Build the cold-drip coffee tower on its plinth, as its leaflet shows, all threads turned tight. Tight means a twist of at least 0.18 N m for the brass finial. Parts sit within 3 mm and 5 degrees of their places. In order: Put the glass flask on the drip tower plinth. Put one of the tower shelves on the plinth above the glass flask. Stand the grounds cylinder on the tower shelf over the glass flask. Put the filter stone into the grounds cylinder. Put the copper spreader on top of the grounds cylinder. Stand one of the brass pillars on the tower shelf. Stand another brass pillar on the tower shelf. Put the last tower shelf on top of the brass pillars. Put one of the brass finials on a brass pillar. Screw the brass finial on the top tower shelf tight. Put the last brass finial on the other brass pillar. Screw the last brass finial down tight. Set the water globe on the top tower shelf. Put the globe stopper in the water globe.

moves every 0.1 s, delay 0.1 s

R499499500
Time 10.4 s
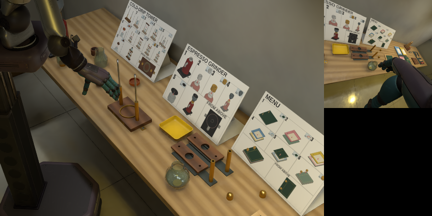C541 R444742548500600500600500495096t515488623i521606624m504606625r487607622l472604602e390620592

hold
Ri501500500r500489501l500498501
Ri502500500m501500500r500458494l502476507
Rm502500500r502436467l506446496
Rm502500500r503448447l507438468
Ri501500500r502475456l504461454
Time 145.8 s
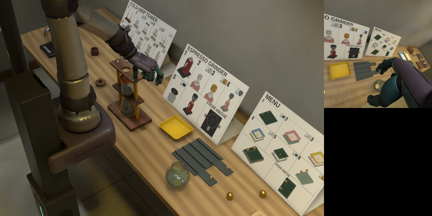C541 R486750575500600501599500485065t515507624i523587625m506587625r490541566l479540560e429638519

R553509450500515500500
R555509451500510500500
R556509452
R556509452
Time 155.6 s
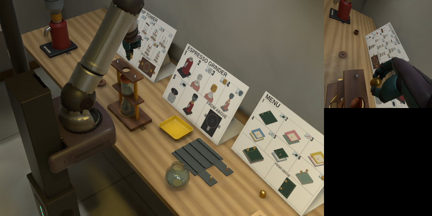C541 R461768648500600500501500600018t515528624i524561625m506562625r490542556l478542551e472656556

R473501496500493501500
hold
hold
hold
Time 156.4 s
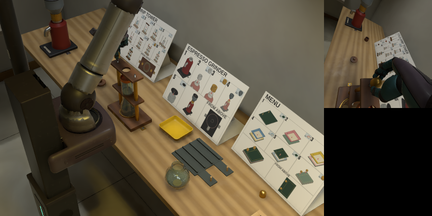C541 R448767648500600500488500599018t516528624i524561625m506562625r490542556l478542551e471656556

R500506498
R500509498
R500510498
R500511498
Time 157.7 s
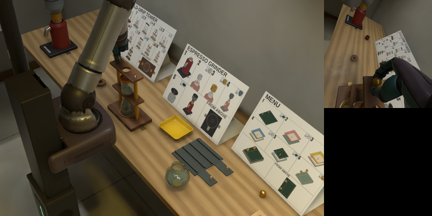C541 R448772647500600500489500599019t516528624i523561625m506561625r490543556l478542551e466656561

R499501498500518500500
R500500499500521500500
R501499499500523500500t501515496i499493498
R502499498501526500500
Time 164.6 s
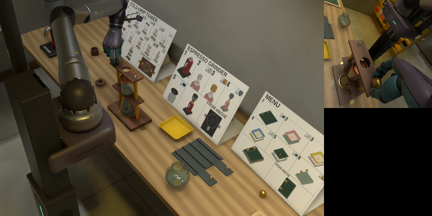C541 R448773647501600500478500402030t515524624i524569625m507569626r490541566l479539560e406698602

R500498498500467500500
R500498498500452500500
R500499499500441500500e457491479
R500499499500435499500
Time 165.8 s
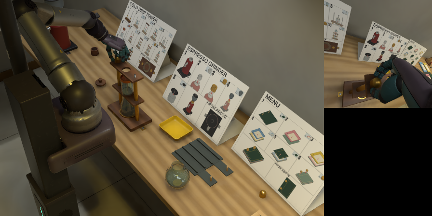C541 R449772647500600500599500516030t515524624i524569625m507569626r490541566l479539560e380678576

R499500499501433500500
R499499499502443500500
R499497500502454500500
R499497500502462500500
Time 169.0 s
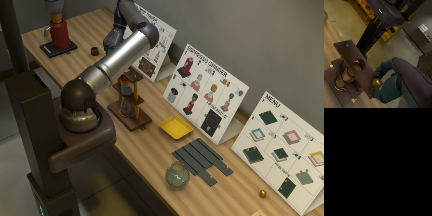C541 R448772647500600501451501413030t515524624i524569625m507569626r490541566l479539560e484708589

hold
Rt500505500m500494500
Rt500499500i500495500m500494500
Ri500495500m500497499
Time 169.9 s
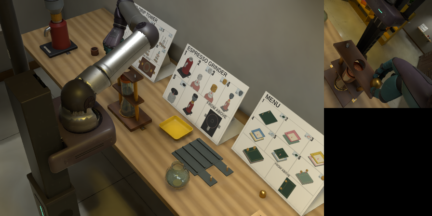C541 R448772647500600501450501413020t515527624i524562625m506562626r490541565l478539559e483708589

R499499499500508500500m500493497r500500497
R499499499500524500500r500500497l501500497
R499499499500541500500
R499499499501555501500t500512497i499494498r500500497e534496466
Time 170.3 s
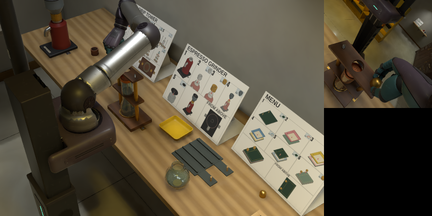C541 R448772647501600500438501421019t515527624i524561625m506561626r490540561l479539556e485708588

R499499499501563501500t500513496m500493497r500500497l500500498
R500499499501566501500t501515496i499493498m500492497l500500498
R500499499501567501500t501516496i498492498r500501497l500501498
R500499500501567501500t502516496e523470448
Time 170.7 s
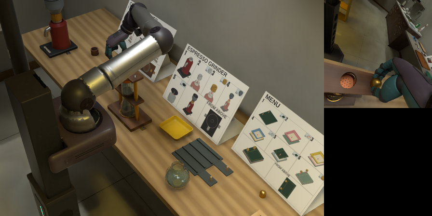C541 R448772647501600500402501480018t514528624i524561625m506561625r490540558l479539553e496704575

R500499499501568501500l500501499
R500499499501568501500r499501499l500501499
R500500499501567501500
R499500499501566501500
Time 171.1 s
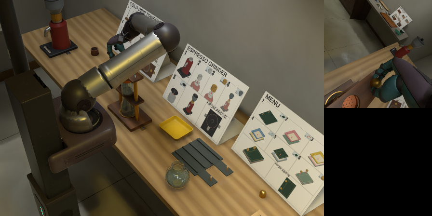C541 R448772647501600499416501554018t514528624i524561625m506561626r490541557l479541551e501691560

R500500498501560501500r500502499l500501499
R500500498502550500500
R501500498502540500500
R501500498501533499500
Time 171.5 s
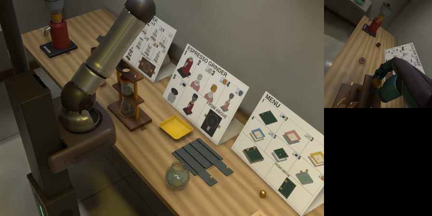C541 R448773648500600499461501592018t513527624i523560625m506561626r490543556l478542551e481665559

R501500498500530499500
R501500498500529499500t505516496
R500499498500529499500
R500499497500529499500
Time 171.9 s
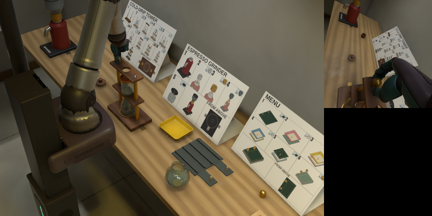C541 R448773648500600500502500600018t513528624i523560625m506561626r490543556l478542550e454653564

R500499497500528499500
R500500497500529499500
R500500498500531499500
R500499498500533499500e418518509
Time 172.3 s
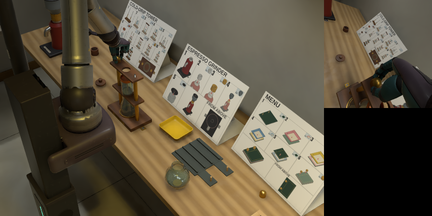C541 R448773648499600500534500594018t515528624i524561626m506561626r490543556l478542550e428651568

R500499498500534499500
R500499498500543499500e423531507
R500499498500553499500
R500499498500562499500
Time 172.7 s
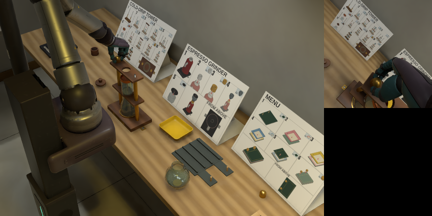C541 R449773647498600501571501571018t516528624i524561626m506561626r490543556l478542550e404657570

R499499498500566499500
R499499498499567499500
R499499498499567499500
R499499498499567500500
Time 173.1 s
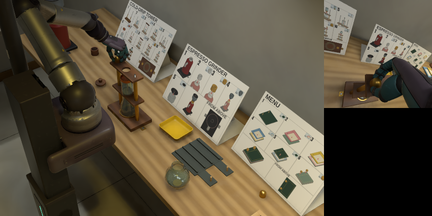C541 R449773647499600502600500504018t515528625i524561626m506561626r490543556l478542550e384673575

R499499498499567500500t501516495i499492497
R499499498499567501500
R498499498499567501500
R498499498499567501500
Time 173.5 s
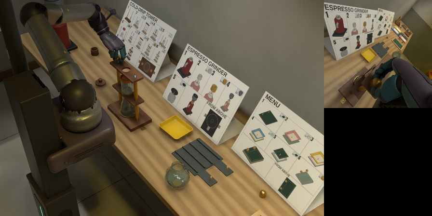C541 R449773647501600502575501433018t514527624i524560625m506561626r490543556l478542550e385687587

R498499498499566501500
R498499498499560502500
R498499498499552502500
R499499498500536502500
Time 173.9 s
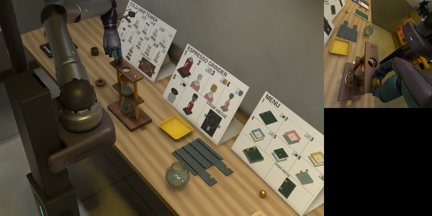C541 R448773647501600501511501401018t514528624i524561625m506561626r490543556l478542550e400695599

R499499498500520501500
Rt504516496
hold
hold
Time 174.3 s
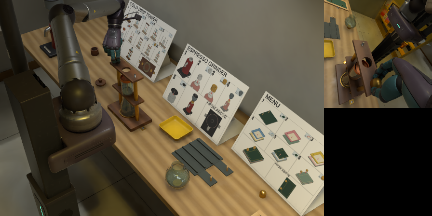C541 R448773647501600501486501401018t514528624i524560625m506561626r490543556l478542550e406696601

Rt503514497i498493498m500493498
R499499499500498500500t501506499i499497499m500497499
R499499499500497500500t500499500i500501500m500501500
R499499499500493500500t500497500i500503500m500503500
R500499498500482500500t500495500i500504500m500505500
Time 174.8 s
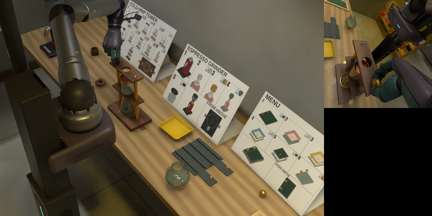C541 R448773647501600501488501401020t514527625i524562625m506562626r490543556l478542550e406696601

R500499498500467500500t500495500i500507500m500509500r500498504l500499503e476499492
R500499498500452500500t500499500i500506500m500507499
R500499499500441499500m500503499r500498507l501498506
R501498499500434499500t501502500r500500504l500499503
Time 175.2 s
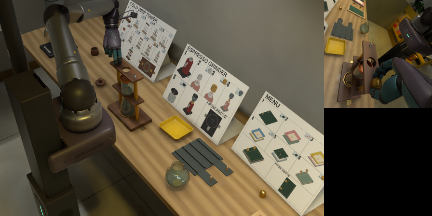C541 R448773647500600501518501402032t514522624i524568625m506570626r490542558l478541553e400695599

R501498499500432499500r500500504
R500498499499431499500r500500502l501499503
R500498499500431498500r500500502
R500498499500431498500r500500502
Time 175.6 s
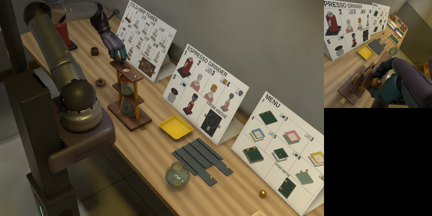C541 R449773647499600501581501441031t515524624i524570625m506570625r490541563l478540556e387687588

R499499499500431498500l500500502
R499499499500431499500r500499501
R499500500500431499500r500499501
R499500499500432499500
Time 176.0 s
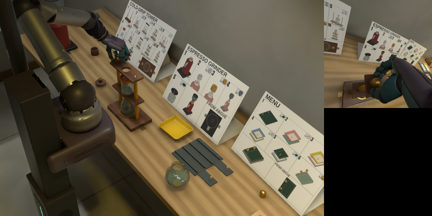C541 R449773647500600500599500516031t515524624i524570625m506570625r490541565l479539559e384673575

R499500499501434500500
R499499499501444500500
R499497500502455500500
R498497500502464500500
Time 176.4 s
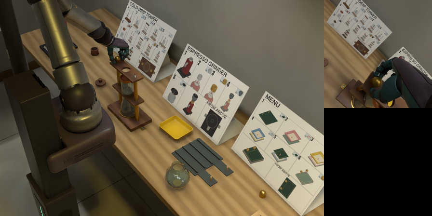C541 R449773647500600499562501578031t515524624i524570625m506570625r490540566l479539560e405657571

R498498500501468500500
R499498499501470500500
R500498499501471501500
R500498499501472501500
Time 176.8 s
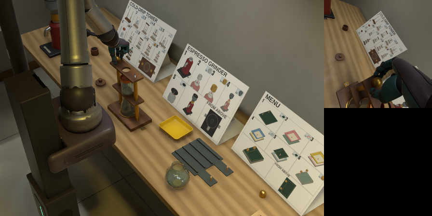C541 R448773647501600499527500596031t515524624i524570625m506570625r490540566l479539560e428651569

R500498499501473501500
R500498499500472501500t499500500
R501498499500469501500e592528478
R502497499501467501500t499500500
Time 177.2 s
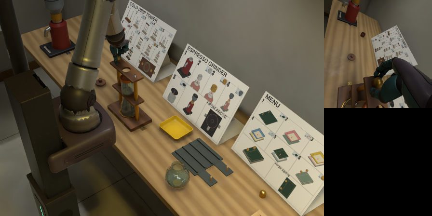C541 R447773647501600500495501600030t516524624i524570625m506569625r490540566l479539560e455653564

R501497499501465501500
R500497499501458501500
R500497499501449501500e584581485
R501497499501440501500
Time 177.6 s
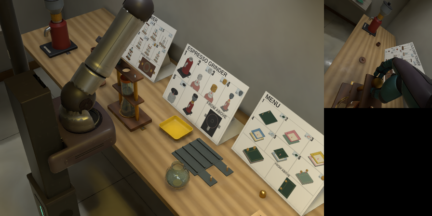C541 R447773647501600499456501590030t515524624i524570625m506569625r490540566l479539560e483666558

R502497499501435501500
R501498498500432501500
R500499497499431501500
R499499497499431501500
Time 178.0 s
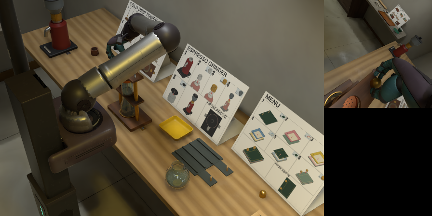C541 R448773647502600501408501540030t515524624i524570625m506569625r490540566l479539560e502694560

R499499497498431500500
R499499497498432500500e465525556
R499499497498432499500
R500499497498437500500
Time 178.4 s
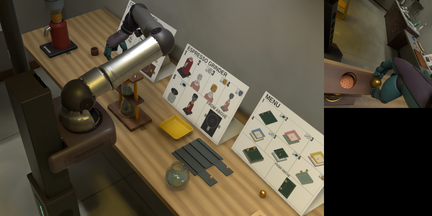C541 R448773647501600502407501463030t515524624i524570625m506569625r490540566l479539560e496706576

R500499497499444499500e462500537
R500499497499459499500e469493527
R500499498499476499500
R500499498
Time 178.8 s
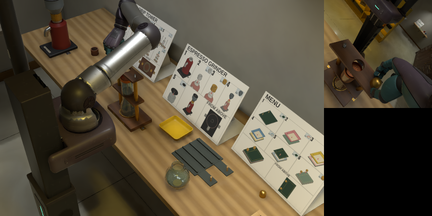C541 R448773647500600501449501414030t515524624i524570625m506569625r490540566l479539560e484707589

hold
hold
Rt500501500i500499500m500499500
Rt500505500i500495500m500496500
hold
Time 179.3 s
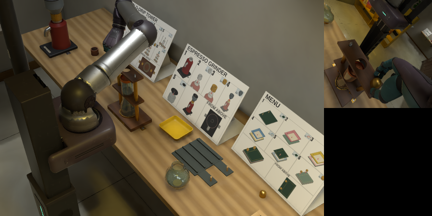C541 R448773647500600501457501410030t515524624i524570625m506569625r490540566l479539560e482706590

Rt500501500i500495500m500496500
Ri500495500m500496500
Ri500495500m500496500
Ri500495500m500495500
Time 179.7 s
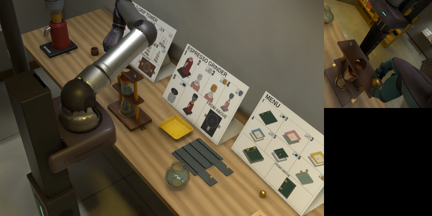C541 R448773647500600500457501410024t515525625i524564625m506564625r490540566l479539560e481706590

Rm500495500
Ri499500500m500495500
Rt501507499i499497499m500499499l500500499
Rt501514497i499494498m500497498r500500497l500500498
Rt501514497i499493498l501500497
Rm499495498r500500497
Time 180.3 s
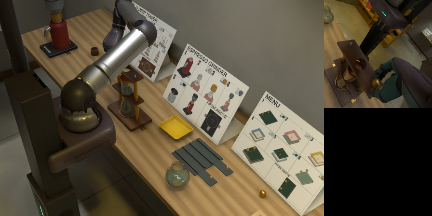C541 R448773647500600500457501410021t515525625i524561626m507561626r490540566l479539559e481706590

R499499498500511500500i498492498m499494498r500500497l501501497
R499499498500527500500r500500497
R499499499501545500500t502513497r500500497l500500498
R499499499501557500500t502514497r500500497l500500498
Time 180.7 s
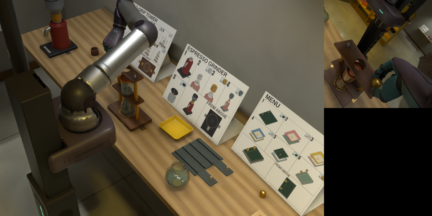C541 R448773647501600500447501415019t514526625i524560626m506560625r490540561l479540555e483706589

R499499499501564501500t502515496l500500498e538490456
R500499500501567501500t502516496i499492497m500494497r500501497l500501498
R500499500501567502500t502518495i499491497m500493497l500501498
R500499500501567501500
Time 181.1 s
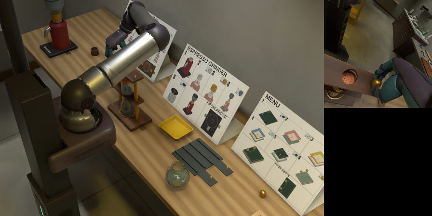C541 R448773647502600500406502467019t514526625i524560626m506560625r490540558l479540553e495702576

R500499499501568501500r499501499l500501499
R500499499501568501500t503518495l500501499
R500499499501568501500
R500500499501567501500r500501499
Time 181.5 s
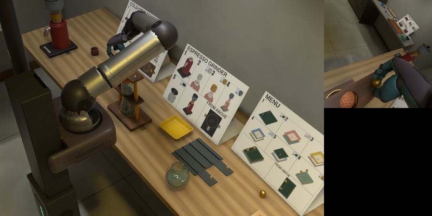C541 R448773647501600499409501542018t513526624i525559626m506560625r490541557l478541551e499689561

R500500498502561501500
R500500498502551500500
R501500498502542500500
R501500498501537499500t506518495i498492497r500501500
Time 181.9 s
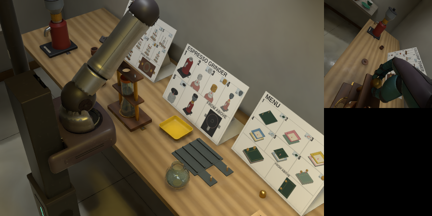C541 R448773647500600499459500591018t512527624i525559626m506561625r490542556l478542551e481664559

R501500498501534499500
R500499498500532499500
R500499498500530500500
R501499498500529499500t503516496m500491496
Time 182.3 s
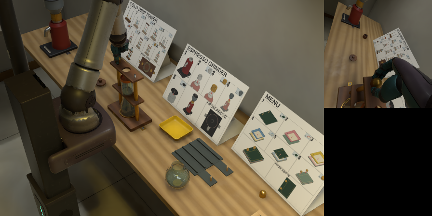C541 R448773648500600500498500600017t515527624i524559625m506561625r490543556l478542551e453653565

R501499497500529499500
R501499497500530499500
R501499497500531499500
R500499497500531499500e418519509
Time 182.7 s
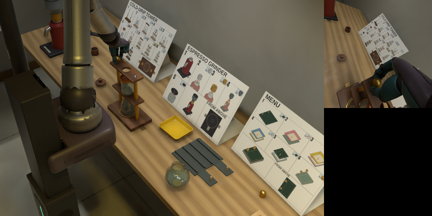C541 R448773648499600500531500595017t516528624i524559625m507561625r490543556l478542551e427651569

R500499497500536499500t500516495
R501499497500546499500e412539508
R500498497500556499500
R500498497500563498500
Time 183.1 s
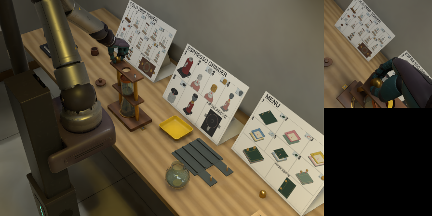C541 R448773648499600500567501575017t516528624i524559625m507561625r490543556l478542551e401659571

R500498497500566498500
R500498497500567499500
R500498497500567500500
R499498497500567500500
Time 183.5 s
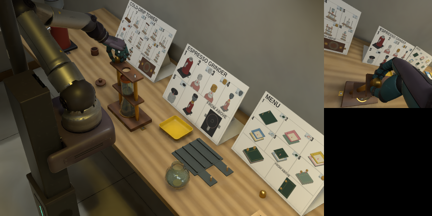C541 R449773647500600501599500510018t516527624i524559625m507561625r490543556l478542551e379678576

R499499497499567501500
R498499497499567501500t500516496
R498499497500566501500
R498498497500566501500
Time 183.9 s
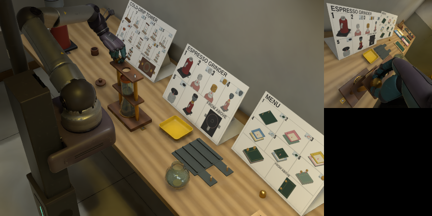C541 R449773647501600501578500438017t516527624i524559625m507561625r490543556l478542551e383692588

R498498497500563502500
R498498498500556502500
R498498498500544501500t500512497i498495498m499493497
R498498498500527501500t500511497
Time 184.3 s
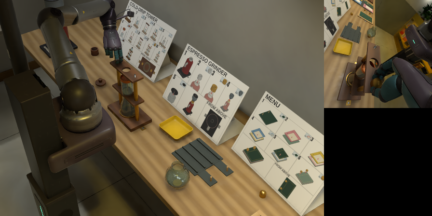C541 R448773647501600501517501401018t515527624i524559625m507561625r490543556l478542551e398698599

R498498498500513501500t500512497
hold
Rt499514496i499493498m499492497
Rt499516496i499492498m499491497
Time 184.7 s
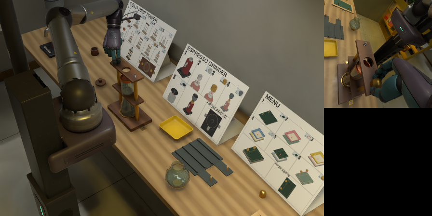C541 R448773647501600500493500400018t516527625i524560625m506561625r490543556l478542551e403699601

Rt499514496i499493498m500492497
Rt500506499i499497499m500497499
R499499499500498500500t500499500i499501500m500501500
R499499499500497500500t500497500i500503500m500503500
R499499499500494500500t500496500i500505500m500505500
R500499499501484500500t499495499i500509499m500507499r500499502l500499503
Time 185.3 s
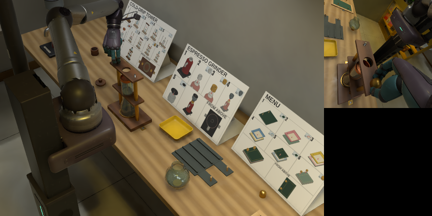C541 R448773647500600500494500400022t516525625i524561626m506562626r490543556l478542551e403699601

R501499498501471500500t499498500i499509500m500506500r500498506e477499491
R501499498500455499500t499501500i500505500r500499505l501498506
R500499498500444499500t500503500i500501500r500499503
R500499499500436499500i500499500r500500502l500500503
